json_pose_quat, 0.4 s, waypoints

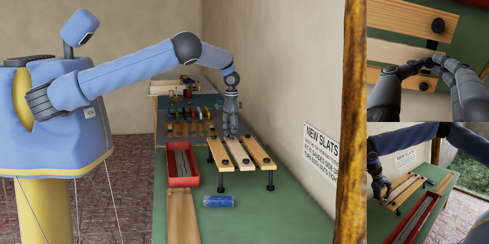R 714 290 141, -1 0 -100, -40 92 1, 16, tips 0 -19 176, 15 19 178, -15 19 178. Base. Camera 925 -1608 650, -22 95 -23, 97 22 -3
{"arm": {"position": [0.714, 0.290, 0.141], "rotation": [0.006, 0.205, -0.979, -0.004], "gripper": 0.016, "thumb": [0.000, -0.019, 0.176], "index": [0.015, 0.019, 0.178], "middle": [-0.015, 0.019, 0.178]}, "base": [0.000, 0.000, 0.000]}

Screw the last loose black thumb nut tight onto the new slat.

{"arm": {"position": [0.714, 0.290, 0.142], "rotation": [0.006, -0.147, -0.989, -0.004], "gripper": 0.001, "thumb": [0.000, -0.008, 0.171], "index": [0.015, 0.009, 0.174], "middle": [-0.015, 0.008, 0.174]}}
